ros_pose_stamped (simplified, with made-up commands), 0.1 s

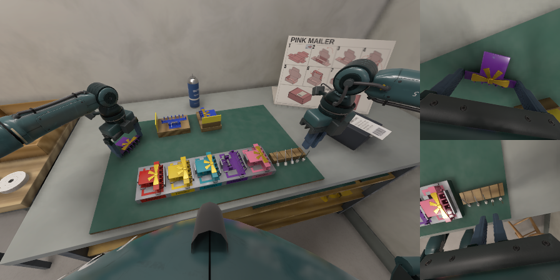R 438 -308 956, 0 0 -100, 23 -97 0, 14. L 525 311 864, 0 -1 -100, 94 -34 0, 107. Base. Head 0 46. Camera 110 0 1310, 70 0 -72, 0 -100 0
right_pose: {position: {x: 0.4378, y: -0.3080, z: 0.9556}, orientation: {x: 0.994, y: 0.114, z: 0.000, w: 0.001}}
right_gripper: {position: 0.0139}
left_pose: {position: {x: 0.5250, y: 0.3109, z: 0.8642}, orientation: {x: 0.819, y: 0.573, z: -0.002, w: 0.004}}
left_gripper: {position: 0.1074}
base: {forward: 0.0000, left: 0.0000, turn_left: 0.000}
head: {pan: -0.001, tilt: 0.800}

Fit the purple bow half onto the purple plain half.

right_pose: {position: {x: 0.4378, y: -0.3081, z: 0.9553}, orientation: {x: 0.994, y: 0.114, z: 0.000, w: 0.001}}
left_pose: {position: {x: 0.5253, y: 0.3114, z: 0.8633}, orientation: {x: 0.819, y: 0.573, z: -0.002, w: 0.004}}
left_gripper: {position: 0.1006}
head: {pan: 0.000, tilt: 0.800}
